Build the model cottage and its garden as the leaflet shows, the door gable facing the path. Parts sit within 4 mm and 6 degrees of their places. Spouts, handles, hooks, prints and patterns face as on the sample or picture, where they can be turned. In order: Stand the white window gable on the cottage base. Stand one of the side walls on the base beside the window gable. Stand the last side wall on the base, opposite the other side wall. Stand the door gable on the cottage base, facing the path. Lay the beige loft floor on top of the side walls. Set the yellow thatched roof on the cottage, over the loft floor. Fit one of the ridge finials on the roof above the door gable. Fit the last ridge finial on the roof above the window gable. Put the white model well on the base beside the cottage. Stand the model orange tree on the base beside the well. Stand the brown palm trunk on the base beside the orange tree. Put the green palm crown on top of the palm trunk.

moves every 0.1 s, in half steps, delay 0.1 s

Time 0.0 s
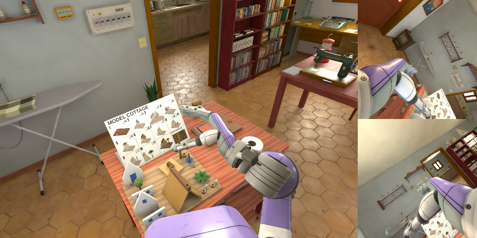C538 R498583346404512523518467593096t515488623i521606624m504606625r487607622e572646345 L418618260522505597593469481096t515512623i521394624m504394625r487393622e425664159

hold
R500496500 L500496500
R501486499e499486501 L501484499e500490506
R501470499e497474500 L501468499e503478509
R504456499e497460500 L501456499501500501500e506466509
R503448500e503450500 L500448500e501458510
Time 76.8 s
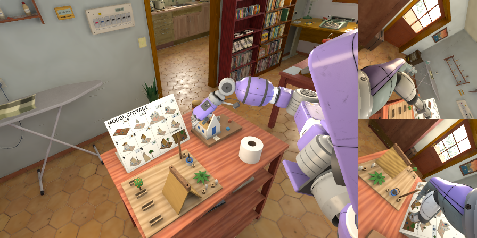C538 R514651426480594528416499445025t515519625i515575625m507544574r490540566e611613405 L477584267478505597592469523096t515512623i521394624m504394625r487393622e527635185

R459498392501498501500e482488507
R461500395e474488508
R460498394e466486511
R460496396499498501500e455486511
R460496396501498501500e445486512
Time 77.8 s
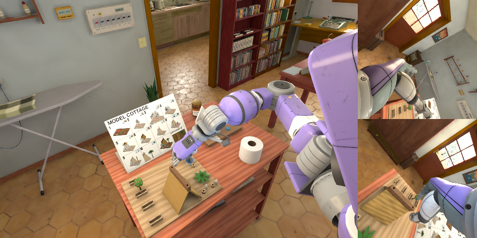C538 R493650373478593529418499443025t515519625i515575625m507544574r490540566e589605410 L477584267478505597592469523096t515512623i521394624m504394625r487393622e527635185

R490540473
R497532491
R501518499
hold
hold
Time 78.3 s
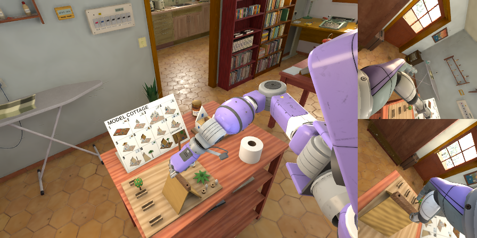C538 R491657368478593529418498443025t515519625i515575625m507544574r490540566e582604410 L477584267478505597592469523096t515512623i521394624m504394625r487393622e527635185

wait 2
R499516501t500506500i500496500
R499532501503498500500
R500540500t500505500i500496500
R500532500t500505500i500496500
R500520500t500504500i500496500
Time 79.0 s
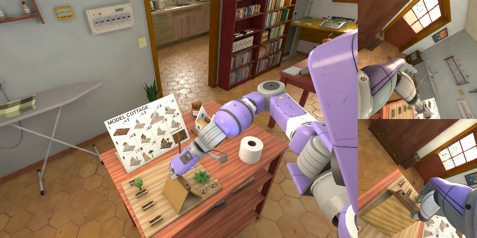C538 R491662368477593530419499442018t515525625i515571625m507544574r490540566e581605410 L477584267478505597592469523096t515512623i521394624m504394625r487393622e527635185

Rt500505500i500496500
Rt500505500i500496500
Rt500504500i500496500
Rt500505500i500496500
Rt500505500i501496500
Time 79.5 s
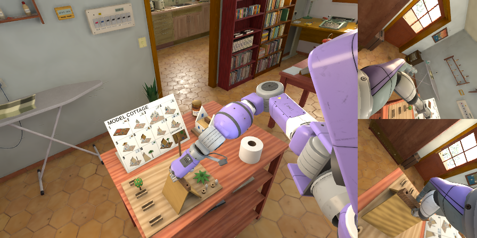C538 R491665368477593530419499442009t515531625i515566625m507544574r490540566e581605410 L477584267478505597592469523096t515512623i521394624m504394625r487393622e527635185

Rt500501500i501496500
Ri501496500
Rt500504499i500498500
Rt501510497i501494498m500500499r500500499
Rt501515495i501490496m500500497r500500497
Ri501489496
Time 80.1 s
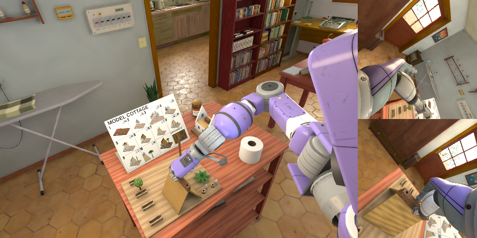C538 R491665368477593530419499442003t515535625i516562626m507544574r490540566e581605410 L477584267478505597592469523096t515512623i521394624m504394625r487393622e527635185

R500496500t501513496i502488496m500500497r500500497
R500482500i502488496m500500497r500500497
R500464500m500500497
R500444500m500500497r500500497
R501426504
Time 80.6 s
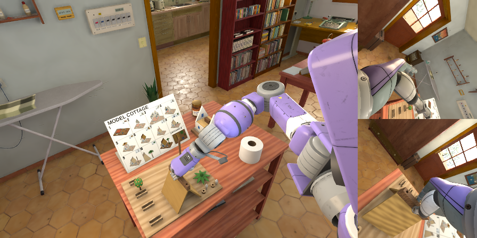C538 R491663368477593530419499442002t515536624i516561625m507544569r490541561e581605410 L477584267478505597592469523096t515512623i521394624m504394625r487393622e527635185

R506410514500502500500m500500497r500501497
R511398528
R518400544m500500497r500501498
R522404560
R528418574
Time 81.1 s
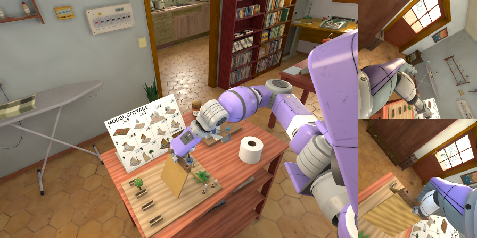C538 R493639373477593530418499443002t515536624i516561625m507544565r490542557e587603410 L477584267478505597592469523096t515512623i521394624m504394625r487393622e527635185

R532430584500502500500m500501499r499501499e540516498 Le501500499
R536446594e538522496
R537456598
R540468604500502497500
R539474602
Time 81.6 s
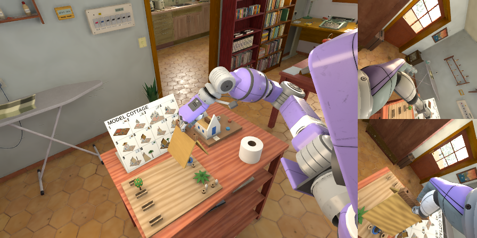C538 R502622395477593530418498443002t515536624i516561625m507545563r489543556e597607409 L477584267478505597592469523096t515512623i521394624m504394625r487393622e528635185

R540478606
R541482608e513514496
R543484606501502501500
R543486606
R542488605501502499500
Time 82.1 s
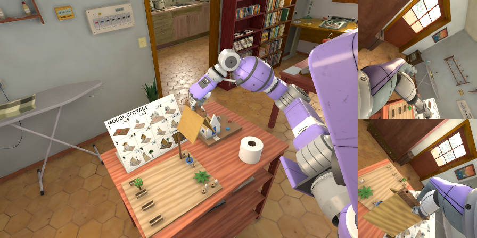C538 R512617422478593530417498444002t515536624i516561625m507545563r489543556e602610408 L477584267478505597592469523096t515512623i521394624m504394625r487393622e528635185

R540490606
R539500605501502499500
R540514606
R537534598
R536552591503502500500
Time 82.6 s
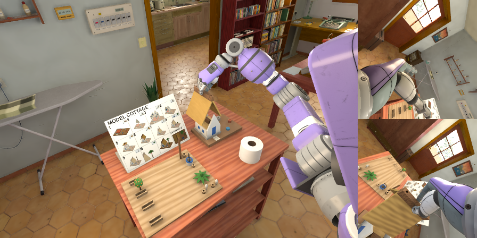C538 R523617448478593530417498445002t515536624i516561625m507545563r489543556e600607409 L477584267478505597592469523096t515512623i521394624m504394625r487393622e528635185

R526574570e496506499
R519588551501502499500e501512499
R511586531501502499500e509514497
R507576516e513516496
R503556506
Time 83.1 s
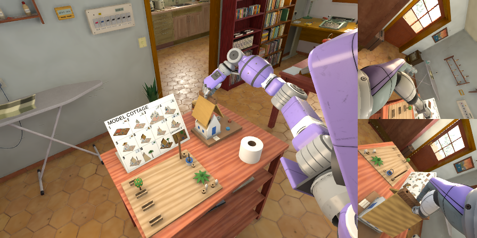C538 R530633465479593530416499445002t515536624i516561625m507545563r489543556e599608409 L477584267478505597592469523096t515512623i521394624m504394625r487393622e528635185

R500536500
R500518500
hold
hold
hold
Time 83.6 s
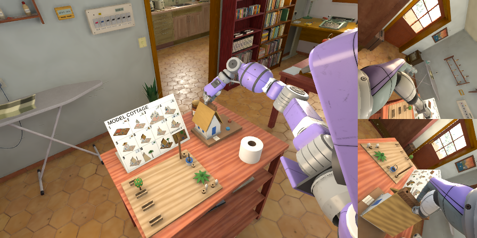C538 R530644466479593531416499446002t515536624i516561625m507545563r489543556e600610409 L477584267478505597592469523096t515512623i521394624m504394625r487393622e528635185

hold
R501506501500502500500
R501516501
R501524501
R501526501
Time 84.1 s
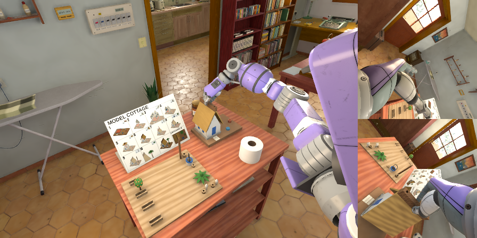C538 R531645466479593531416499447002t515536624i516561625m507545563r489543556e601611408 L477584267478505597592469523096t515512623i521394624m504394625r487393622e528635185

R500520500
R500514500
R500510500
R500510500
R500506500
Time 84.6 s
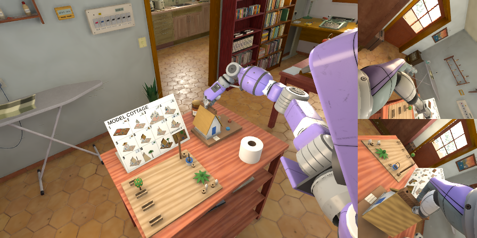C538 R531650466479593531416499446002t515536624i516561625m507545563r489543556e601611408 L477584267478505597592469523096t515512623i521394624m504394625r487393622e528635185

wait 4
Rt501506498i501494498
Rt500499500i500499500
Ri500501500
R500496500t500499500i500501500
R500484500t500498500i500502500
R500468497t500497500i500502500
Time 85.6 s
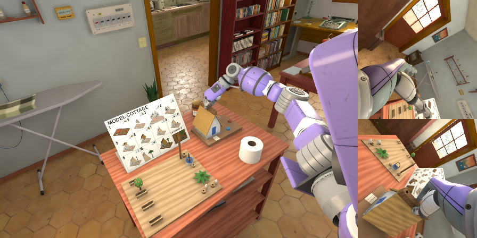C538 R531651466479593531416499446005t515535624i515563625m507545563r489543556e601611408 L477584267478505597592469523096t515512623i521394624m504394625r487393622e528635185

R499450484500496500500t500489500i500509500m500498503r500499504
R500442466500490500500t500488500i499510500m500499503r501498506
R501460435500486500500t500490500i499506500m499500506r501497507
R501488409500484500500i500502500m499500506r500499505e551530483
R501512395499482499500m500500506r500500504e557536478
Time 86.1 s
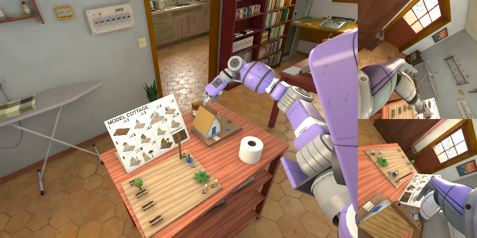C538 R530640457477593530420499441022t515522624i515573625m506544568r490540562e604611408 L477584267478505597592469523096t515512623i521394624m504394625r487393622e528635185

R501528393497484500500m500500502e555534476
R501536395497486500500m500500502r500500502e551532475
R502538394497486500500m500500502
R501536393497486500500
R501538393497486500500m500500502
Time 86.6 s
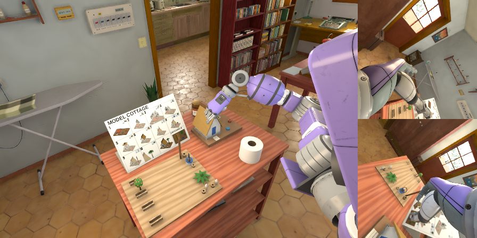C538 R530647430474593527428500431023t515520624i515573625m506544573r490540566e618619402 L477584267478505597592469523096t515512623i521394624m504394625r487393622e527635185

R500538394497486500500e531522478
R500538394497486500500e527520479
R501536395497486500500e524514482
R501538395499486499500e524508485
R502546397499484499500e516510487
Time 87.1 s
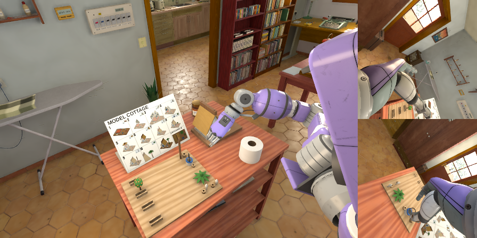C538 R530656402471593523437499423023t515520624i515573625m506544574r490540566e626623396 L477584267478505597592469523096t515512623i521394624m504394625r487393622e528635185

R501552404497484500500e510508490
R501566415497484500500e507510493
R501574432499486501500
R500578455500488500500
R500568475500490500500
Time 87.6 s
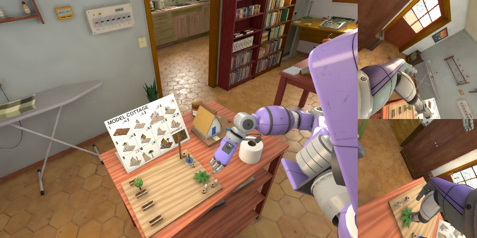C538 R530672381469593518447499415023t515520624i515573625m506544574r490540566e628625394 L477584267478505597592469523096t515512623i521394624m504394625r487393622e528635185

R501552490499494499500e493508501
R500534497
R500518500500498500500
hold
hold
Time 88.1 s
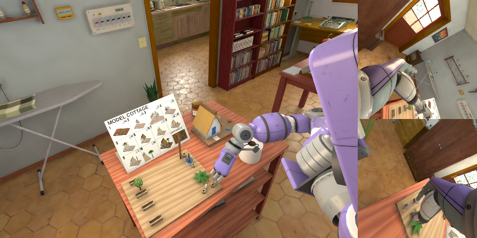C538 R530683379469593517451499413023t515520624i515573625m506544574r490540566e627626395 L477584267478505597592469523096t515512623i521394624m504394625r487393622e528635185

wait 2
R503516500499500501500t500505500i500495500
R504530501
R504536501i500495500
R500530500500498500500t500504499i500496499m500500499e496512499
R500518500t500501500i500499500m499500500e497512497
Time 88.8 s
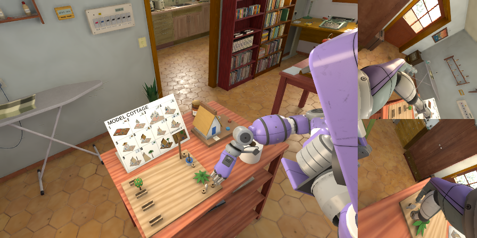C538 R530686379468593516451498413017t515525624i515569625m506544574r490540566e627627394 L477584267478505597592469523096t515512623i521394624m504394625r487393622e528635185

Rt500503499i500496499m500500499e501504499
Rt501507499i501492499m500500498r500500497
Rt500499500i499501500m500500501r501500500
Rt500499501i499501501m500500501r500500501
R499502499t500501501i500499501
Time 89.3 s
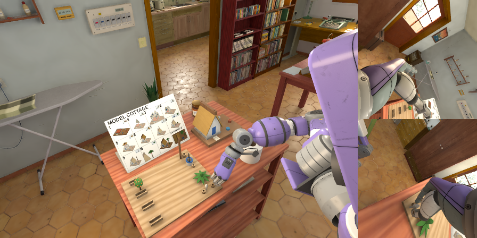C538 R531690379468593516452498412008t515530623i516563625m506544573r490540564e627628394 L477584267478505597592469523096t515512623i521394624m504394625r487393622e527635185

R499502499500502500500i500496500
R497502500t500505500i500495500
Rt499505500i500495500
Rt500504500i501495500
Rt500504500i501494500
